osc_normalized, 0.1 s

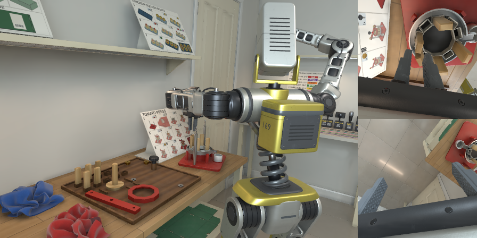R 378 -244 518, 0 0 -100, 0 100 0, 110. L 573 130 183, 0 0 -100, -77 -63 0, 20. Base. Camera -788 583 522, 95 -26 -20, -26 -97 4

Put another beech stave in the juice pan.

[0.000, 0.000, 0.000, 0.000, 0.000, 0.000, -1.00, -0.038, 0.091, 0.074, 0.000, 0.000, 0.000, 0.39, 0.000, 0.000, 0.000]
